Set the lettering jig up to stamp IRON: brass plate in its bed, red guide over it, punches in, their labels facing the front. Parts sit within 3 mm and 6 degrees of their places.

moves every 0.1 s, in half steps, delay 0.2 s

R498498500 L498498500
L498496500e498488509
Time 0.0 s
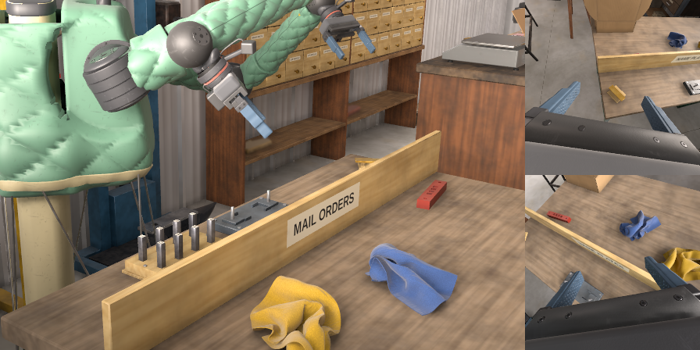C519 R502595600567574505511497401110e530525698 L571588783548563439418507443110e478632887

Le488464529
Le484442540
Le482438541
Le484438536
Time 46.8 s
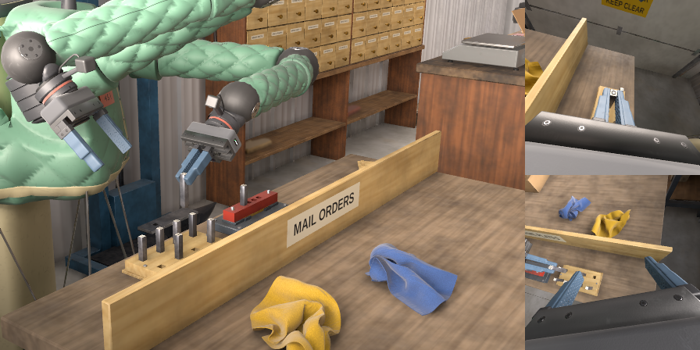C519 R438595546565574483479497402110e496524631 L464619590452557433419500558011e523590745

L553494599
L553496599
L555496598
L555498600
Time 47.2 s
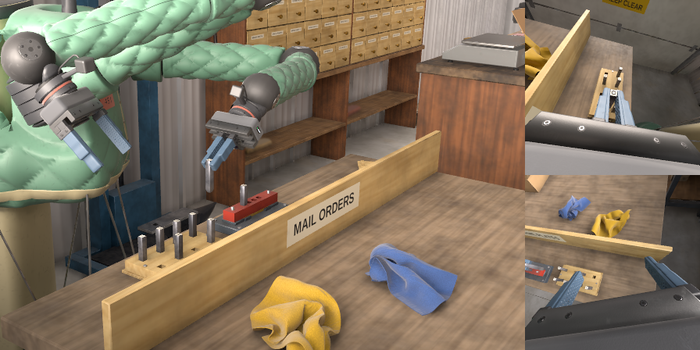C519 R438596546565574483478497402110e495525631 L475619610452557433419500558011e525593767

L553498601
L553500599e483528600
L548506588e482524584
L538522571
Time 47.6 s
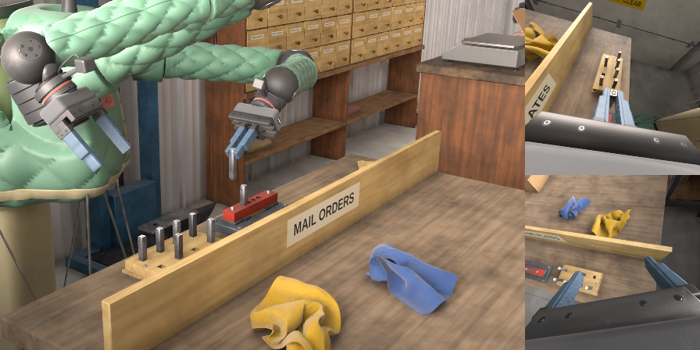C519 R438595546565574483478497402110e495525631 L485619628452557433419500558011e524599789

L525552546
L513570524
L502570508
L499552504
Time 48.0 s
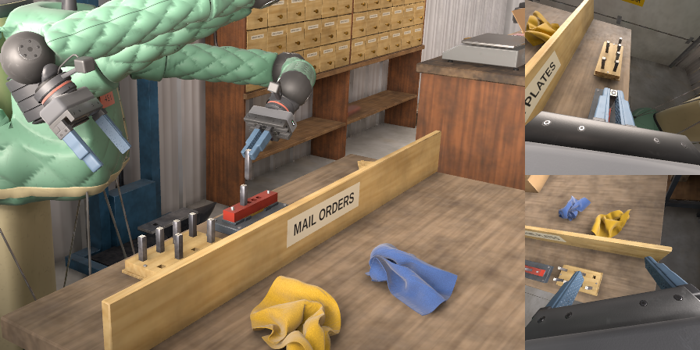C519 R438595546565574483478497402110e495524630 L493624643452557433419500558011e520604805

L498526502
L497508503
L497500503
hold
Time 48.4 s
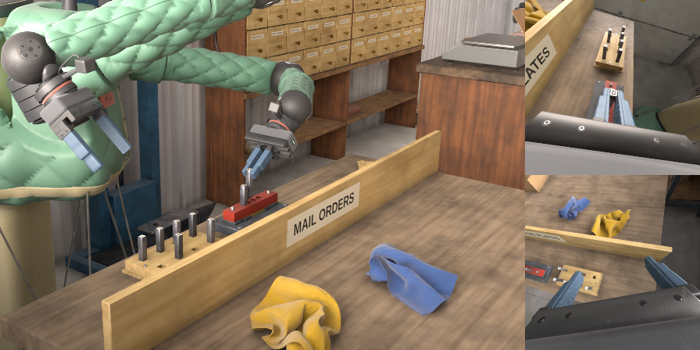C519 R438596545565574483478497402110e495524630 L494636644452557433419500558011e518611806

hold
hold
L498506500
L498514498
L498522500
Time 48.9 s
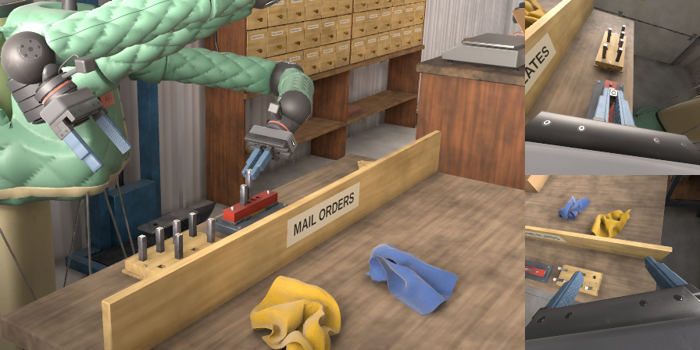C519 R438596546565574483478497402110e495524630 L493636644452557433419500558011e518611806

L498520502
L498522502
L498522502
L498516500e499512494
